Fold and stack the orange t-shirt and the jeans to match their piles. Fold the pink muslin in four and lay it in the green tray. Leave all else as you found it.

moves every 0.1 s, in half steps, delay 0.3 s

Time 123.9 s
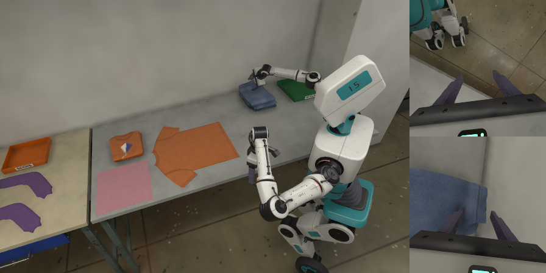C542 R568756677473575561480434572078e650706595 L546744448500600500447500415090e551707380

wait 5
R502512495
R504494492499500496500
R505470490
R509446482496500495500
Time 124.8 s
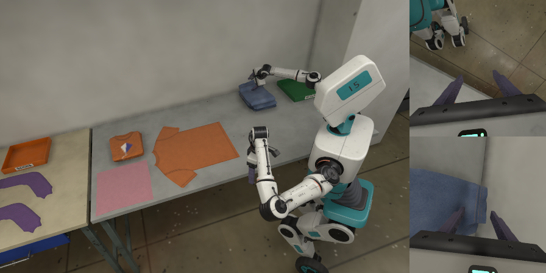C542 R568756677473575561480434572078e650706595 L546744448500600500447500415090e551707380

R511432471494500494500
R517434456487500492500
R525444445479502488500
R539454434476502485500
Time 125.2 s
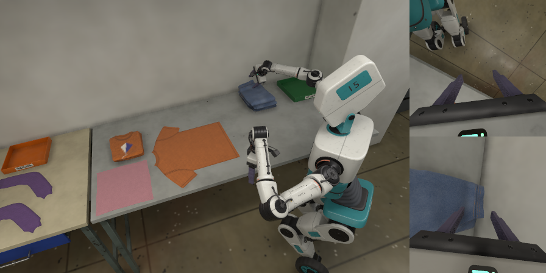C542 R570746673476577559477436574080e651700594 L546744448500600500447500415090e551707380

R544462426476502485500
R540474433480502490500
R532486451487500492500e521478499
R519496475492500494500
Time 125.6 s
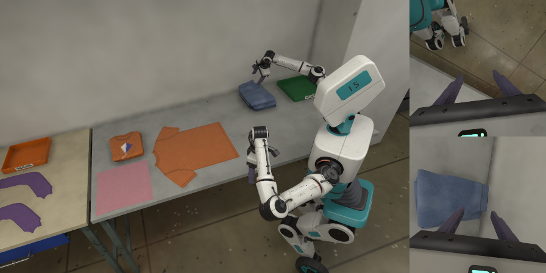C542 R576736661483586548473449582080e651695592 L546744448500600500447500415090e551707380

hold
hold
hold
R490514520508500504479
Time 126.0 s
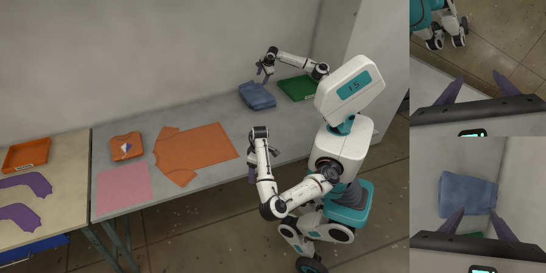C542 R582733652487591540471457586080e656690592 L546744448500600500447500415090e551707380

R480528545517500507460
R475544568526500508460
R470556580531500510460
R470566580531500510461
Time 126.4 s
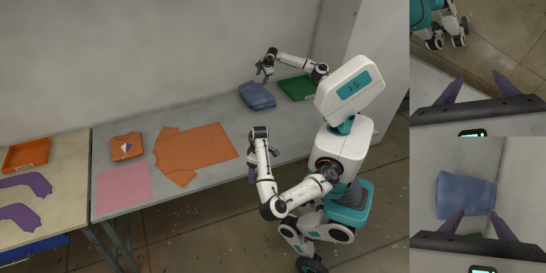C542 R580736657485588546472452583068e655692592 L546744448500600500447500415090e551707380

R474568572527500510467
R480556553520500508500
R489542536512498504500
R495522516505498502500
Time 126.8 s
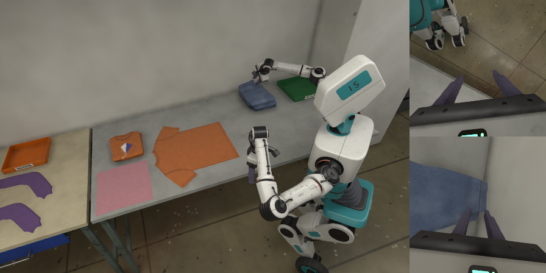C542 R574750673480575563477434571040e653700595 L546744448500600500447500415090e551707380

hold
hold
hold
hold
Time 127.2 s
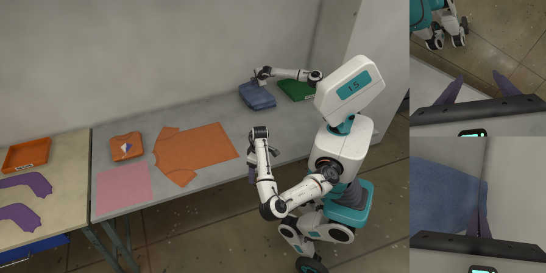C542 R572756678478571567478430568004e652704596 L546744448500600500447500415090e551707380

hold
R499502503
R498506505
R498510505
R499512503503500501497
R499512503
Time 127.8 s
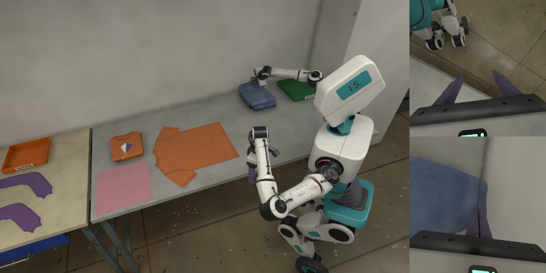C542 R572756678478571567478430568004e652704596 L546744448500600500447500415090e551707380

R499512504
R498510505500500500505
R498510505
R499510504
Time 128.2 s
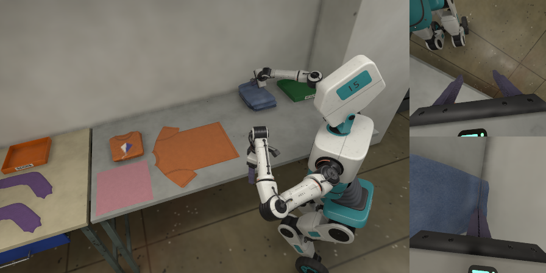C542 R572758679477570568478429567000e652705596 L546744448500600500447500415090e551707380

R499512504
R498512505
R498512505
R498512505
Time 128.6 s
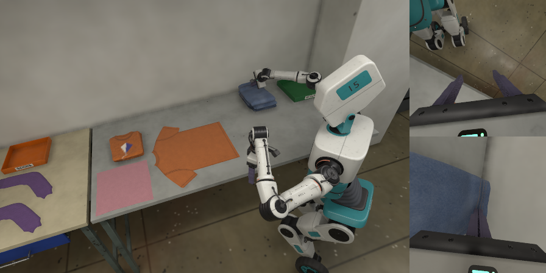C542 R571760680477570568478429567002e651707596 L546744448500600500447500415090e551707380

R498514505
R498516505502500499500
R498518507
R499502503500500500500
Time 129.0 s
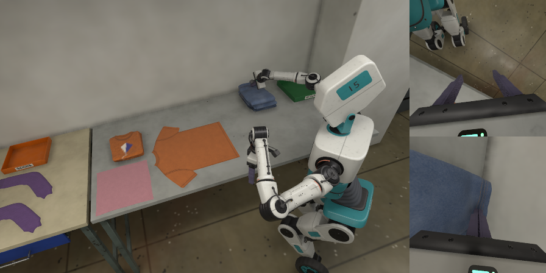C542 R571762681477570568478429567001e649708595 L546744448500600500447500415090e551707380

R502502499
hold
R500506500
hold
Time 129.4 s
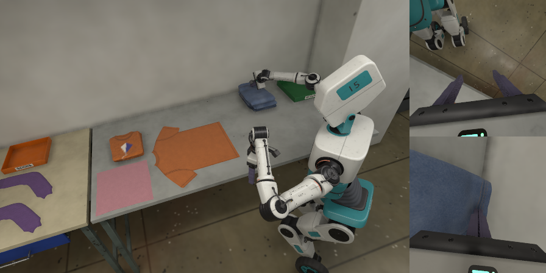C542 R571761681477569568478428566001e649708595 L546744448500600500447500415090e551707380

hold
R500502500
R501486497497500499500
R504466494495500498500
R506444487495500498500
R507432478493500498512
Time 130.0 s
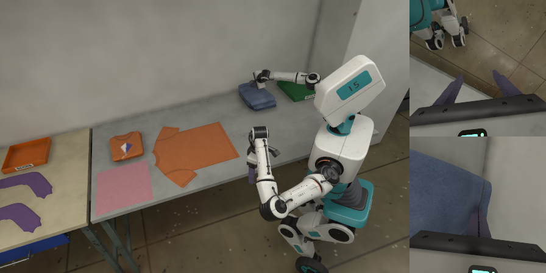C542 R571761681477569568478428566001e650708596 L546744448500600500447500415090e551707380

R510440469488500496500
R514450461484500495523
R517456450481500494500
R522460440481500494531
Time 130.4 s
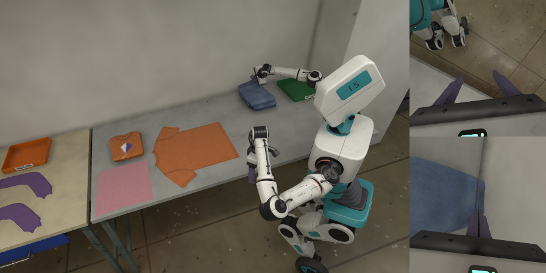C542 R573749678478573565477432569002e651702594 L546744448500600500447500415090e551707380

R525464430481500494500
R528470423481500494511
R530476414480500492500
R531482407480502492505
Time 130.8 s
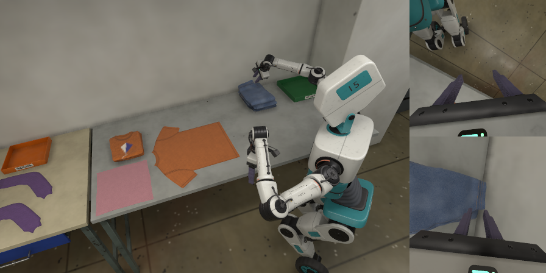C542 R577740666481582554474443578035e655695594 L546744448500600500447500415090e551707380

R528490421485502494500
R521498444490500495500
R511502471
hold
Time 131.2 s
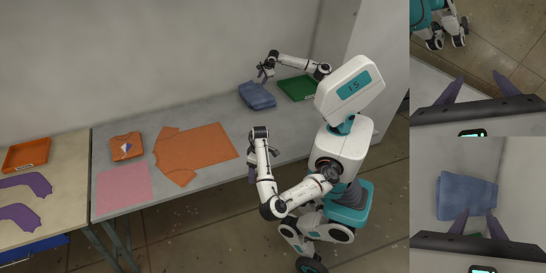C542 R583734647486589543472455585051e663691594 L546744448500600500447500415090e551707380

hold
R500502500498500501500
hold
R501502497498502501500
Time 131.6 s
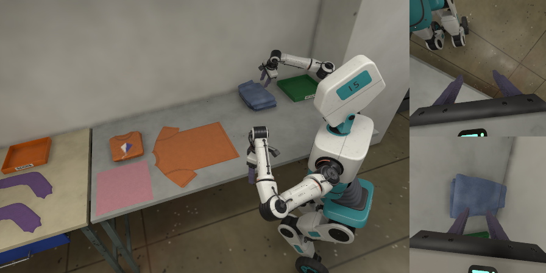C542 R585734642487591540471458586051e664690594 L546744448500600500447500415090e551707380

R507502478496508499500
R517504456492512501500e516490499
R528504433486520503500
R536506416480526503500
